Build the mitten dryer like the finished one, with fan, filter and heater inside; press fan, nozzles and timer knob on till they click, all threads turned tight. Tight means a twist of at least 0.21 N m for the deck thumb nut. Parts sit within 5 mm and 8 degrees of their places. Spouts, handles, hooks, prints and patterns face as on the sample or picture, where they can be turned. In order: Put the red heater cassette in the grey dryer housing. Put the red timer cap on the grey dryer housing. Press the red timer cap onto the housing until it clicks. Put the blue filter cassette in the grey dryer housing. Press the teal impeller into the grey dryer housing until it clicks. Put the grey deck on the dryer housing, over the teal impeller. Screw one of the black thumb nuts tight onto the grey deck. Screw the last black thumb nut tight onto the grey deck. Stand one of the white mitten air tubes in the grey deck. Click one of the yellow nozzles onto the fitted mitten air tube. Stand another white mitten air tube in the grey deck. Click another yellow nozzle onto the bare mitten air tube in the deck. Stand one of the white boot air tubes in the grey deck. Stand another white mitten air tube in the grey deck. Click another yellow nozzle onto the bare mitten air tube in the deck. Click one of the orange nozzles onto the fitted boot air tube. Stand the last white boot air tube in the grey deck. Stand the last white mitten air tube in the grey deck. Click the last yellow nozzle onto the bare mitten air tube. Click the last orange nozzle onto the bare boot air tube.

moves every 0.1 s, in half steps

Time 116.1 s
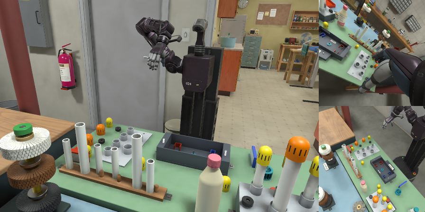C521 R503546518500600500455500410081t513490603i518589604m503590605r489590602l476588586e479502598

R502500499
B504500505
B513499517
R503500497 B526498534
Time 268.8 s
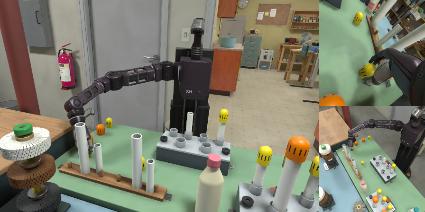C521 R427626449500600500555500416042t513510605i520564605m505565605r491534555l482533550e445567523

Rt500504500i500495500m500495500
Rt500504500i500495500m500495500
Rt500505500i500495500m500495500
R505496503t500505500i500495500m500495500
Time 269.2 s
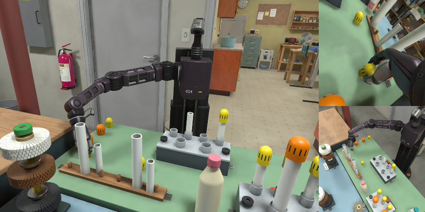C521 R427626449500600500555500416033t513514605i520559605m505559605r491534555l482533550e445567522

R513480503t500501500i499500500m500495500
R528460505t500503499i499499499m500499499
R556442509t500510498i499496499m500497498
R583434512t501517497i499493499m500495498r500500498l501500498
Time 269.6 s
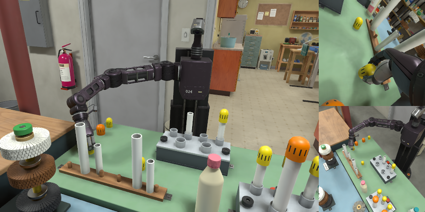C521 R432619450500600500555500416031t513514605i520558605m505558605r491534555l482533550e443563528

R604434513t501519496i499491498m500492497
R613438513r500500497
R615442512i499490497m500491497l501500498
R615442514r500500498
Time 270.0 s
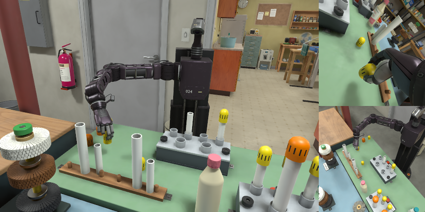C521 R452607452499600500555500416029t512516605i520558605m505557605r492534552l482533547e440559536

R615444514r500500498l500500498
R617444514
R617444514t502518496r500500498l500500498e507470486
R616444512
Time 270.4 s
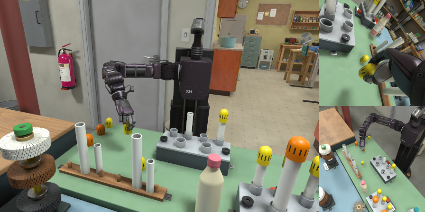C521 R475596455499600500555500416029t512516605i520557605m505557605r492534550l482533545e440556536

R615440512i499491498r500501498l500501498
R613440513
R606436512
R606432512e527456450
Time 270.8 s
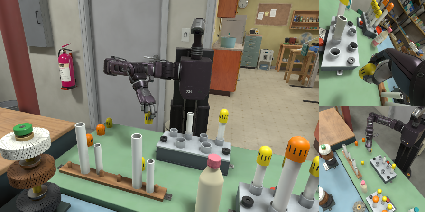C521 R496585457500600500555500416029t513516605i520557605m505557605r492534548l482534544e443549529

R608430512502498500500r500501499l500501499e532448447
R611434513e538446445
R615446514e547446441
R617460514
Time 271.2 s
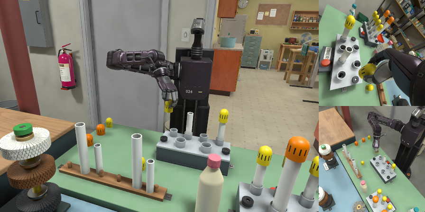C521 R518572460499600501555501417029t513516605i520557605m505557605r492535548l482535543e451539517

R611482513
R600500512
R568516510
R541526506
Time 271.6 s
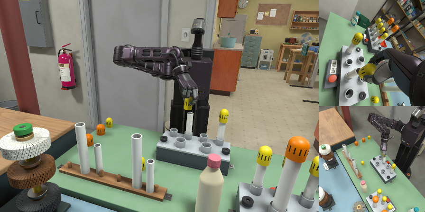C521 R536571462499600501555501417029t513516605i520557605m505557605r492535548l482535543e461533506

R516520504
R507510502
hold
hold
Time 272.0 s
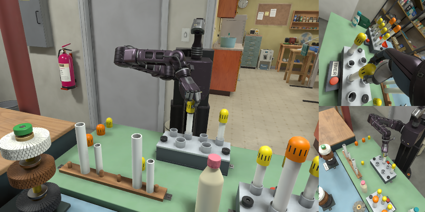C521 R538574462500600501555501417029t513516605i520557605m505557605r492535548l482535543e462533505

hold
R500502500499500496500
R498506500496500493500
R499510502496500491500
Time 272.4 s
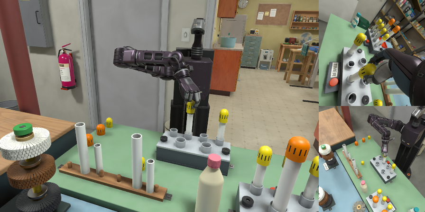C521 R538574462503600499555498417029t513516605i520557605m505557605r492535548l482535543e461534506

R500510502
R502510501
R504512501
R502512501
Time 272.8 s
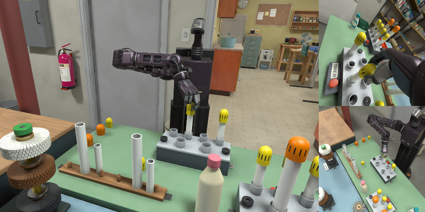C521 R538577462505600499555496417029t513516605i520557605m505557605r492535548l482535543e460536506

R502512501
R502514501
R502518501
hold
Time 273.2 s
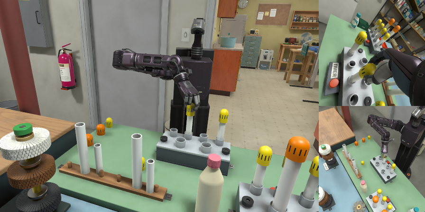C521 R538578462505600498555496417029t513516605i520557605m505557605r492535548l482535543e460537506

Rt503518496r500501499
R502500500500500500500
hold
hold
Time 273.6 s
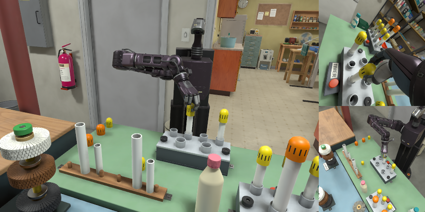C521 R538578462505600498555496417029t513516605i520557605m505557605r492536547l482535543e459537506

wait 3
Rt502524494i498487497m499490497
R502504501t504537485i497481493m499483493r500500501l500500501
Rt505543479i497477490m499480490
Rt506544478i497476490m499479490
R500504502r499500499
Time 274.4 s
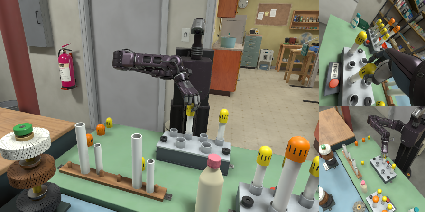C521 R538578462505600498555496417024t514519604i526554605m500556605r492536548l481535543e459537506

R502508501l500500499
R502512501t504541480i490482492m506478490
R502516500
R502520500t503540480i490480491m505476488
